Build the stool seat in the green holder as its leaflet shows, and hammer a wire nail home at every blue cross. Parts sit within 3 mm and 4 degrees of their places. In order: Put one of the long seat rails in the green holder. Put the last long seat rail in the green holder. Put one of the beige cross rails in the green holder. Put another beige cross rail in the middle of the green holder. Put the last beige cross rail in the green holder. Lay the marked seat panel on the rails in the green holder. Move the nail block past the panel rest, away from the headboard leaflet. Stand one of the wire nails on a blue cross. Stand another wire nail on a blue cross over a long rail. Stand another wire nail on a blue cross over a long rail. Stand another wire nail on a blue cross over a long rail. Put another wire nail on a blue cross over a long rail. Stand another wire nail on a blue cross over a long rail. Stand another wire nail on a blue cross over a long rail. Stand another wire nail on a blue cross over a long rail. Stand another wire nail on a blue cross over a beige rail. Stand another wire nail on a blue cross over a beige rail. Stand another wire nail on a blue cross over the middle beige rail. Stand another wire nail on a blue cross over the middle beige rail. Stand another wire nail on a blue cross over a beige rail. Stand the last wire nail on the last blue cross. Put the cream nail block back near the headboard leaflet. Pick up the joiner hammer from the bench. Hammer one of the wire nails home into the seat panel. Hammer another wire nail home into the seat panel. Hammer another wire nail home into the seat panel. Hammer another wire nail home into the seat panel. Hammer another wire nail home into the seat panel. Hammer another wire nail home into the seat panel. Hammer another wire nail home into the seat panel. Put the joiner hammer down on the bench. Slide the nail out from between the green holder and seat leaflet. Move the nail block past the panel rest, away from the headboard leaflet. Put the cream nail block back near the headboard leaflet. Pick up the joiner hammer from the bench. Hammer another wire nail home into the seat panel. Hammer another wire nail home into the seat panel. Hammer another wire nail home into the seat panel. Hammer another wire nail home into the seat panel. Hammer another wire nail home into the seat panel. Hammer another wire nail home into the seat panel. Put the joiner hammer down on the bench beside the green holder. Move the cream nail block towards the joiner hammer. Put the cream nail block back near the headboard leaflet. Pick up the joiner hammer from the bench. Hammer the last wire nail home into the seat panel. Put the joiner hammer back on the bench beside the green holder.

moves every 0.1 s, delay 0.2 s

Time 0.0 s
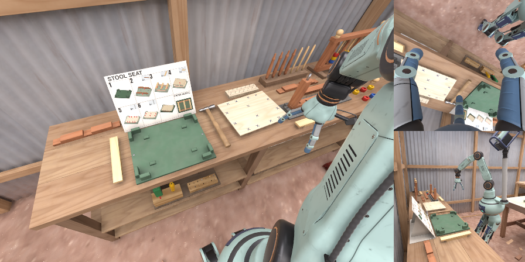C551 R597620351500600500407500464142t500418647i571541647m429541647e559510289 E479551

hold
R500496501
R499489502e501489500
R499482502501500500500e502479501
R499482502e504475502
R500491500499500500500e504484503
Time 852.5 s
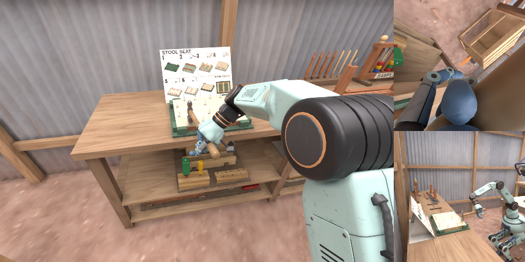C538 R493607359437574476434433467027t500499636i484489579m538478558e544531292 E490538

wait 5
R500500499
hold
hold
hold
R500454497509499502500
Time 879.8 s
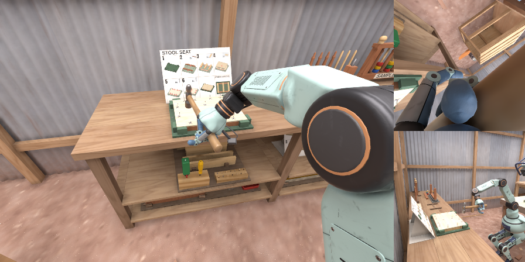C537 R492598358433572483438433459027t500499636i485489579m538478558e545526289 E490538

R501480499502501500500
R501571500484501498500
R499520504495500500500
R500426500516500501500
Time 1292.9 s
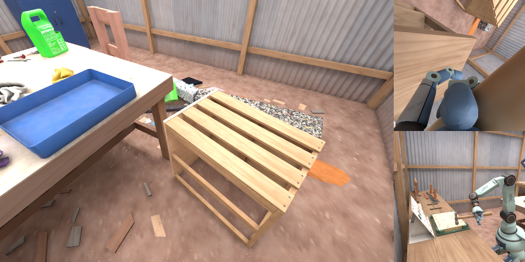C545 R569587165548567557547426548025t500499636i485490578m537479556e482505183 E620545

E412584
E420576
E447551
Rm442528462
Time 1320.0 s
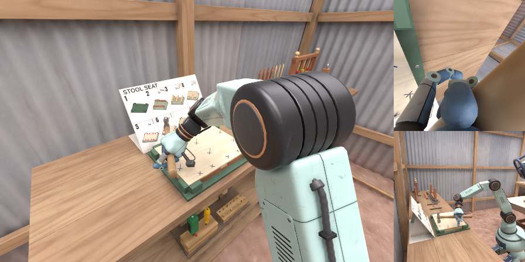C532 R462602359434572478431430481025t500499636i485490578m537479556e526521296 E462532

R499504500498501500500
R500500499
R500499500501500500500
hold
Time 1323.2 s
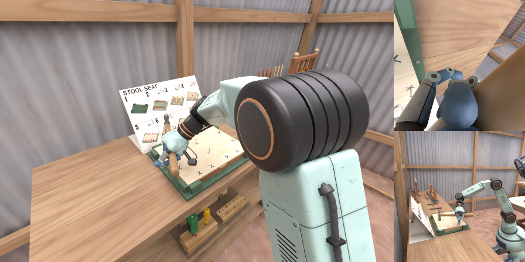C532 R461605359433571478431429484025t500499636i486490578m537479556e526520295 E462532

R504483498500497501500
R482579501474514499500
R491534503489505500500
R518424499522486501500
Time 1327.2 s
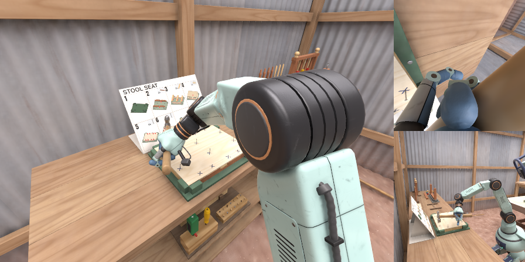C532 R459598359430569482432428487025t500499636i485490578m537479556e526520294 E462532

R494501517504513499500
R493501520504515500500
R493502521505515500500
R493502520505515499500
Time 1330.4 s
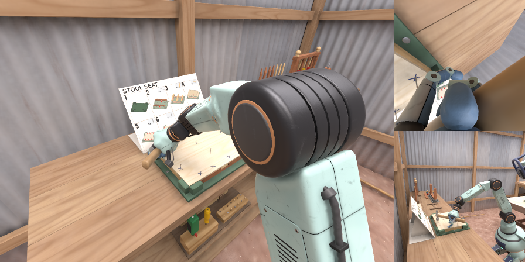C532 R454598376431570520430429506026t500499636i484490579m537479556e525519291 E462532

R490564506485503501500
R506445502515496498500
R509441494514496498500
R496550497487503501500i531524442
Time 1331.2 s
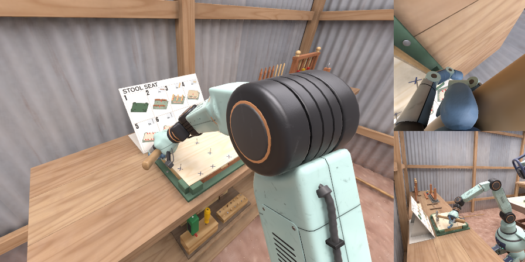C532 R453602376431570518430429509026t500499636i484489579m537479555e525520292 E462532

R487592505478505501500i530524442
R496521505496500500500
R505465497508497499500
R502482500502498501500
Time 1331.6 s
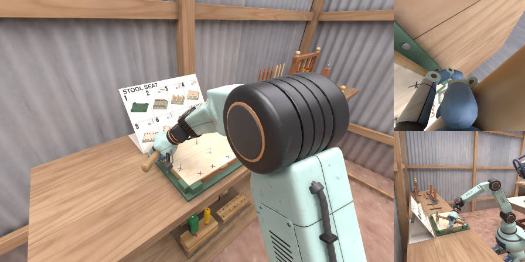C532 R453606377432571518430430512026t500499636i484490578m537479556e524521294 E462532

R498510501496500501500
R498515501496500500500i530525442
R500508499499500499500
hold
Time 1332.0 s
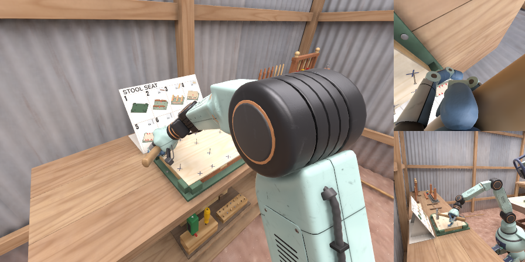C532 R453601377430569518431428509026t500499636i484489579m537479556e525519292 E462532

R500500499501500499500
hold
hold
R501499500
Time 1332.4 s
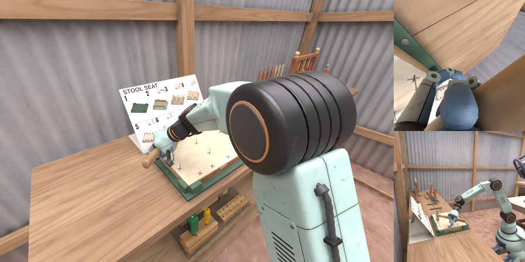C532 R452603377430569516431428510026t500499636i484489579m537479556e524520294 E462532

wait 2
R508451499511497496500
R513422498516495495500
R502501499497501499500
R488588505478507503500
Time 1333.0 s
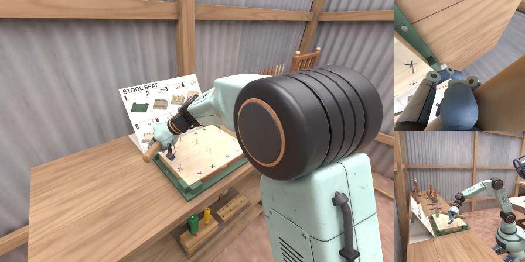C532 R454595377430569518431428506026t500499636i484489579m537479556e526518289 E462532

R495523505496501500500
R512423496520494496500
R504480495504499500500
R490577503481506503500
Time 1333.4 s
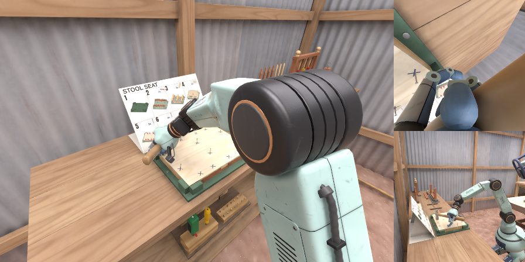C532 R454594377431570518430429506026t500499636i484489579m537479556e525520292 E462532

R494525506494501501500m443527464
R511423497519494496500i530525442
R505479495504499500500
R490576503481506503500
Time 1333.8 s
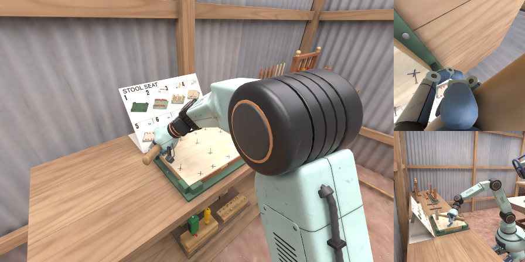C532 R454594377431570518430429507026t500499636i484489579m537479556e525520292 E462532

R495525506494501501500
R511423497519494496500
R505478495504498500500
R490576503481506503500
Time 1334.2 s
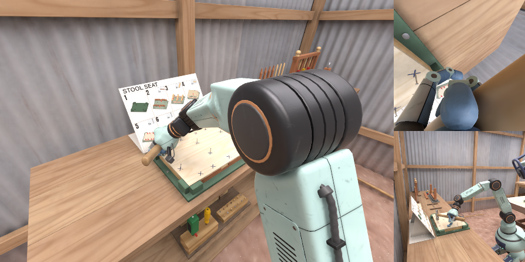C532 R454601377431571516430429512026t500499636i484489579m537479556e526520291 E462532

R494525506495501501500
R511423496520494496500
R505478495504498500500
R490576503481506503500
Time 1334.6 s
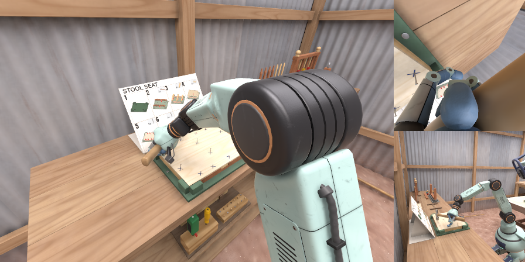C532 R454594377431570518430429507026t500499636i484489578m537479556e525520292 E462532

R495524506495501501500
R512421496520494496500
R505478495503498500500
R490575503480506504500
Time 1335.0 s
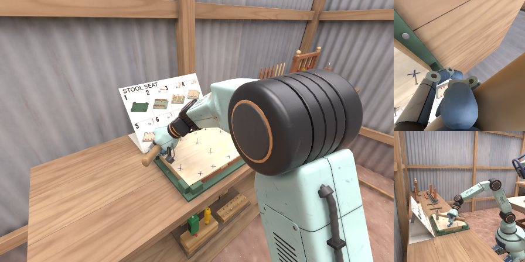C532 R454601377431571516430429511026t500499636i484489579m537479556e526520291 E462532

R494525506494501501500
R512421497520494496500
R505478495504498500500i530524442
R490575503481506503500
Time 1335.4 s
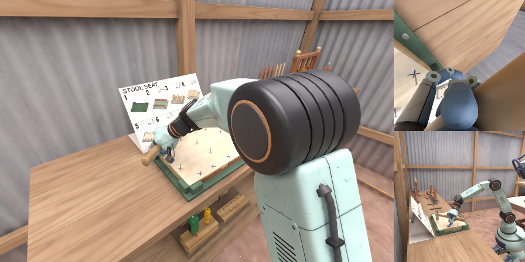C532 R454595377431570518430429507026t500499636i484489578m537479556e525520293 E462532

R494523505495501501500
R511422496520494496500
R505478495504498500500
R490575503481506503500
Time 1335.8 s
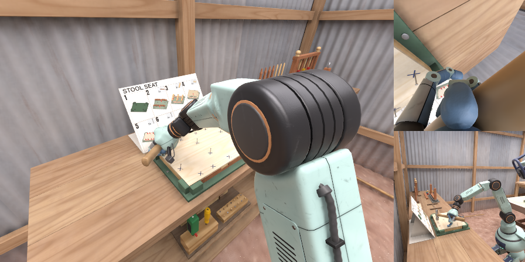C532 R454595377430570518430429507026t500499636i484489578m537479556e525520293 E462532

R495523506495501500500
R512422496520494496500
R505478495504498500500
R490576503481506503500
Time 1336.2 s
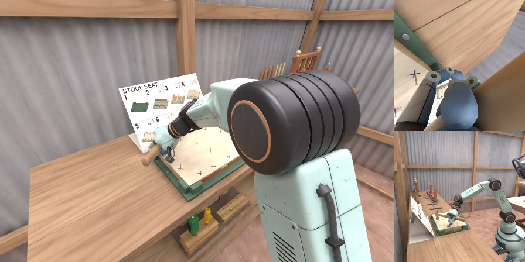C532 R454595377431570518430429507026t500499636i484489578m537479556e525520293 E462532

R494523506495501501500
R511421496520494496500m443528463
R505476495504498500500
R490576503481506503500
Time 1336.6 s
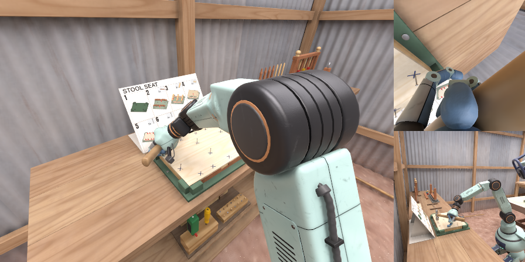C532 R454595377431570517430429507026t500499636i484490578m537479556e525520293 E462532

R495524506495501501500
R512422496520494496500
R505477494504498500500
R489581504479506504500
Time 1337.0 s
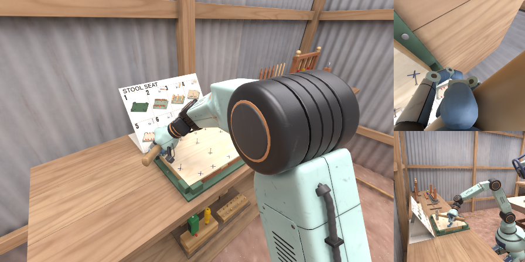C532 R454595377430570517430429507026t500499636i484489578m537479556e525520293 E462532

R489554509487503502500
R504463501510497498500
hold
R501496501499499501500
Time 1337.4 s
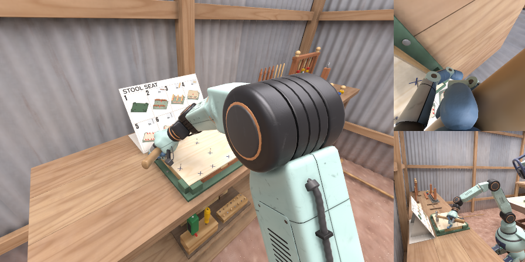C532 R453602378431571515430429513026t500499636i484489578m537479556e524522296 E462532

R497513503496500501500
R499508500498501500500
R501503499m443527464
hold
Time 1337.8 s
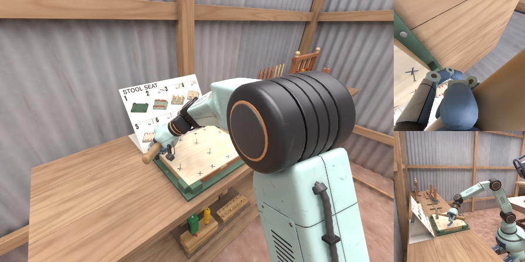C532 R453599378429569513432428512026t500499636i484489578m537479556e525521294 E462532

hold
hold
R500498499503500498500i531524442
hold
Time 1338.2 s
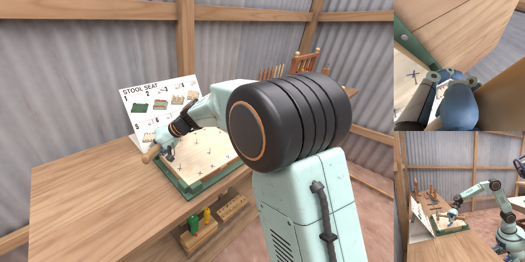C532 R453600378429569513432428513026t500499636i484489578m537479555e524521295 E462532

hold
hold
R498497503502502499500
R495495505503505498500
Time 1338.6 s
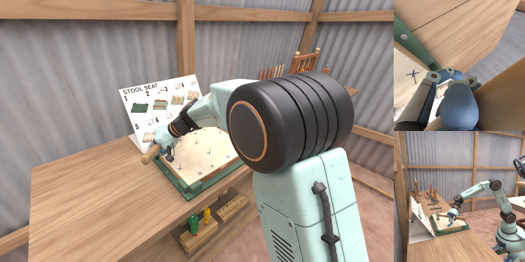C532 R453600378429569514432428513026t500499636i484489578m537479555e524521295 E462532

R492494506504507497500
R491493507505508498500
R492495506505507498500
R494496504504506498500
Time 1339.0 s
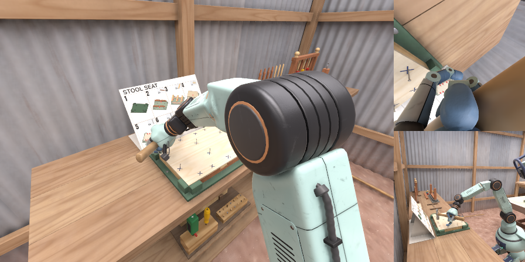C532 R450598381431570521432428516026t500499636i484489578m537479555e524520294 E462532

R497497502
R500498501m443528464
hold
hold
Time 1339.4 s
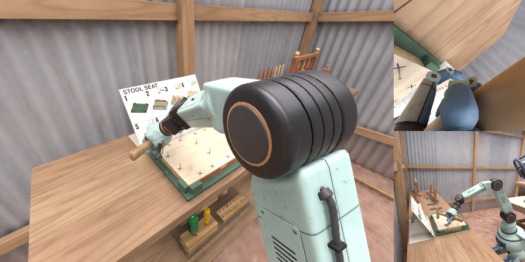C532 R448597383433569528433428519026t500499636i484489578m537479555e523520292 E462532

hold
R501499499501500498500
R501483499507499497500
R502454499518498496500
R502487498510499498500
R501580497482503502500
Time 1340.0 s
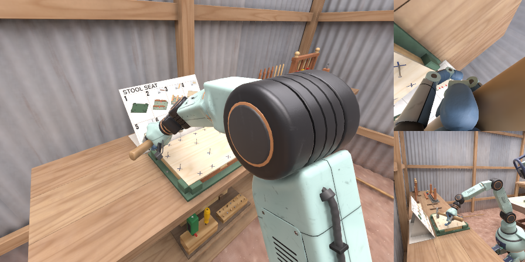C532 R448595383433569529433428516026t500499636i484489578m537479555e524519291 E462532

R499575501481503501500
R500461503512499497500
R501444496514497499500m443528464
R501543496487502502500
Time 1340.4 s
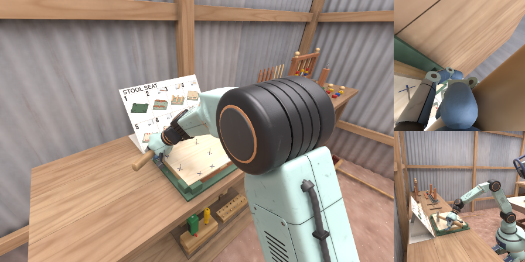C532 R449607382435571527433429521026t500499636i484490578m537479556e522522294 E462532

R499567503482502502500
R499462504511498498500
R501443496513497499500
R501543496486502503500
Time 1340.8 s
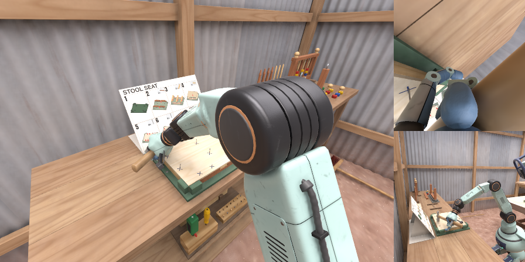C532 R449608382435571527432429521026t500499636i484490577m537479556e522522295 E462532

R499566503482502503500
R499458504512498498500
R501442495513497499500i530524443
R502543496486502503500
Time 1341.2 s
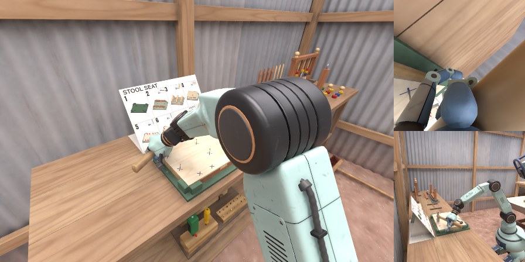C532 R449608382435571527433429522026t500499636i484490578m537479556e522522295 E462532

R499566503482502503500
R499458504512497498500
R500441495514496499500
R501542496486502503500m443527464
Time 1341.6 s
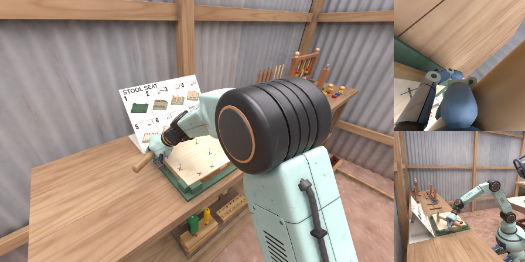C532 R449608382435571527433430522026t500499636i484489577m537479556e522522295 E462532

R499565503482503503500
R499457504512498498500
R501441495514496499500
R502542496486502503500
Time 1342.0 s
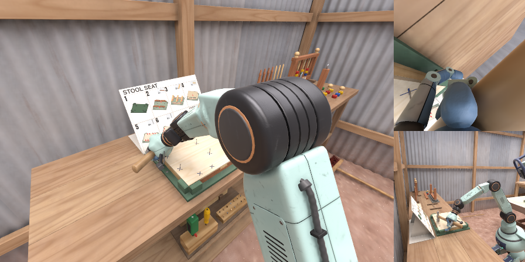C532 R449608382435571527433429522026t500499636i484489578m537479556e522522295 E462532

R499566503482503502500
R499459504512498498500
R500440495514496499500
R501540496487502503500
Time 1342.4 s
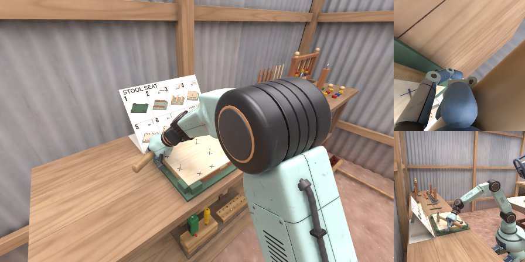C532 R449609382435571527432430522026t500499636i484489578m537479556e522522295 E462532

R499566503482503503500
R500459504512498498500
R501441495514496499500i530524443
R501540496487502502500
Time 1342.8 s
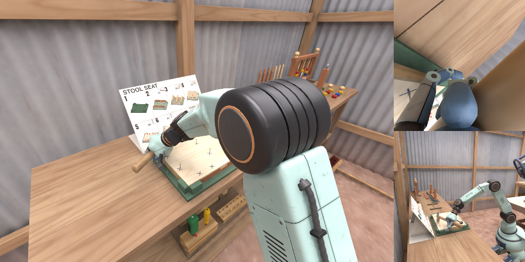C532 R449609382435571527433429522026t500499636i484489578m537479556e522522295 E462532

R499566503482503502500
R499458504512498498500
R501441495514496499500
R502541496487502502500
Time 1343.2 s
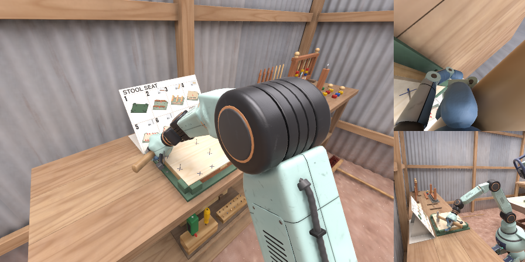C532 R449609382435571527433430522026t500499636i484490578m537479556e522522295 E462532

R499566503483503502500
R499457504513498498500
R501440495514496499500
R502543496486501503500
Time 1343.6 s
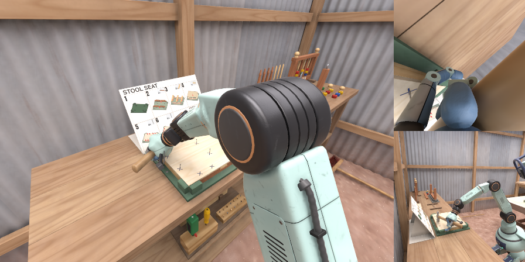C532 R449609382435571527433430522026t500499636i485490578m537479556e522522295 E462532

R499566503482503502500
R499460504512498498500
R501440495515496499500
R502542496487502502500
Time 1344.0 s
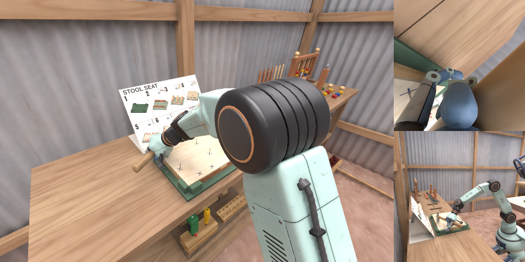C532 R449609382435571527433430523025t500499636i485490578m537479556e522522295 E462532

R499567502482503502500
R499459504512498498500
R501440495514497499500
R502542496487502502500
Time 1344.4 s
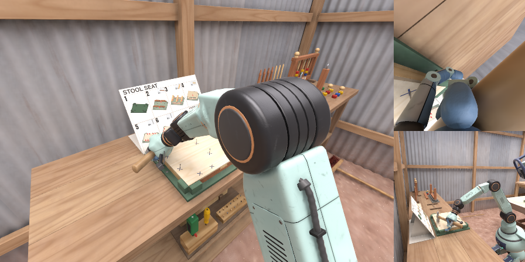C532 R449609382435571527433429522025t500499636i485490578m537479556e522522295 E462532

R499566503482502502500
R499457504512498498500
R501440495515497499500
R501540496488502502500
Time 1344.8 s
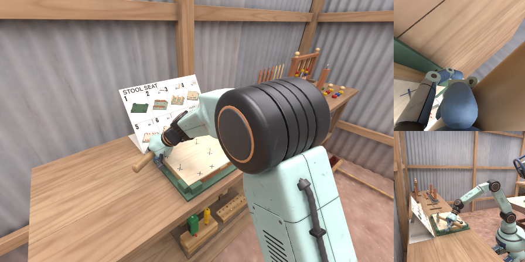C532 R449609382435571526433429522025t500499636i485490578m537479556e522522295 E462532

R498579503479503502500
R498496505502499499500
R500449496512496499500
R500473500505498501500
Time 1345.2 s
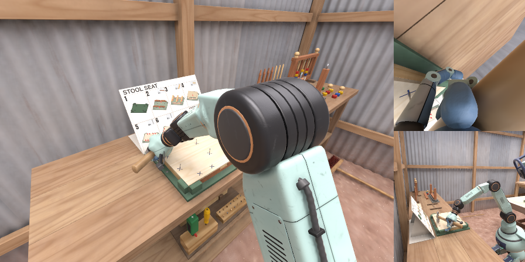C532 R448610383435571526433430523025t500499636i485490577m537479556e521523296 E462532

R500508502497500501500
R499513501496501501500
R500505499498501500500
R501501499
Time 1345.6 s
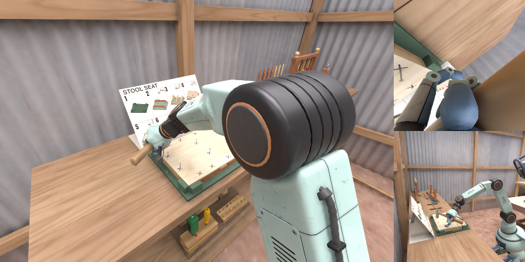C532 R448600383434569529432428516026t500499636i485489578m537479556e523520293 E462532

hold
hold
hold
hold
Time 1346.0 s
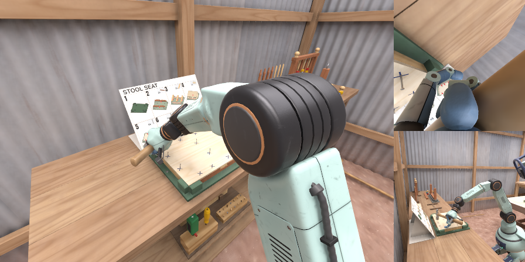C532 R448602383433569528433428519026t500499636i485489578m537479556e522521294 E462532

hold
Rm443528464
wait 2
R502462499510498497500
R503443498514498498500
R503519496494502500500
R500595499475505502500
R498526503495501500500
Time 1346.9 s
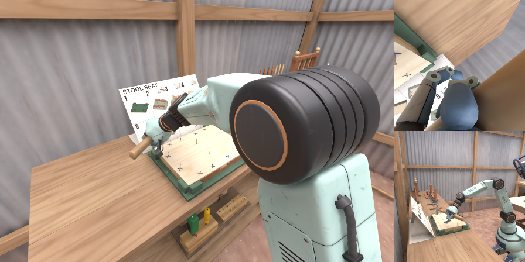C532 R448589383433566534433426510026t500499636i485489578m537479556e525517288 E462532

R502424499521496497500
R501482498502499502500
R500577500478504503500i530524443
R498524504494501501500
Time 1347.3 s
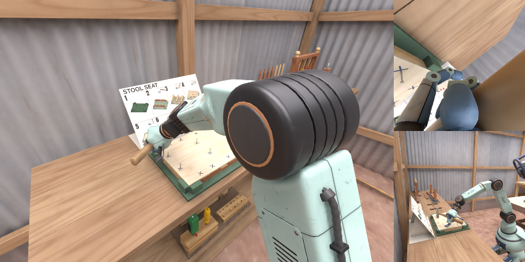C532 R448593383434567533432427512026t500499636i485489578m537479555e525518289 E462532

R502422500520496497500
R501481497502499502500
R499578499478504504500i531523443
R497523504494501501500m443527464
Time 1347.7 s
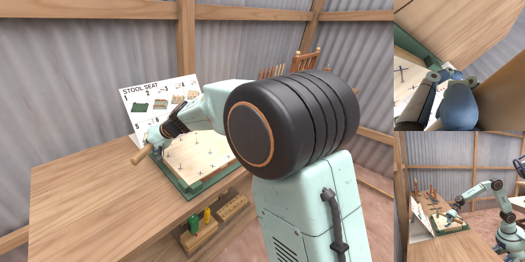C532 R448593383434568533432428512026t500499636i485489578m537479555e525518289 E462532

R502422500520496497500
R502480497502498502500
R500578499478504504500
R497523505494501501500
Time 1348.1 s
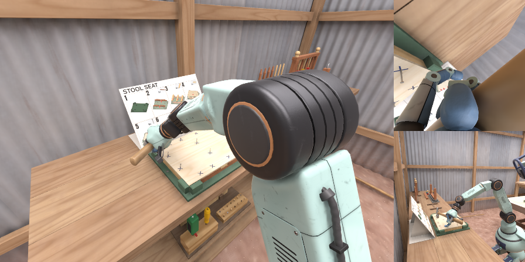C532 R448593383434568533432428512025t500499636i485490578m537479555e524518289 E462532

R502422500520497497500
R502481497502499502500
R500575499479503504500i531523443
R497524504494500501500
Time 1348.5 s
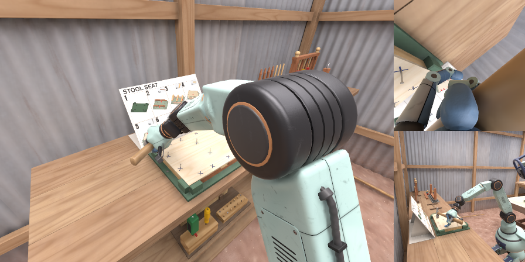C532 R448594383434568533432428513025t500499636i485490578m537479555e524518290 E462532

R502422500521497497500
R501481497502499502500
R500575499478503504500i530523443
R498524505494500501500
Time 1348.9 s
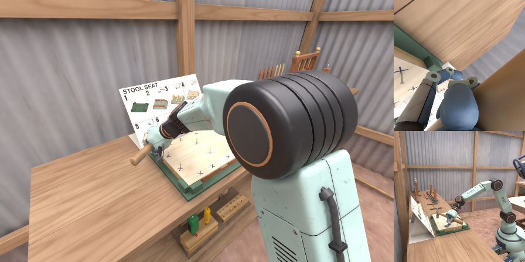C532 R448594383434567533432427513025t500499636i485490577m537479555e524518290 E462532

R502422501520497497500
R501481496502499501500i530524443
R500576499479504503500
R498524504494501501500
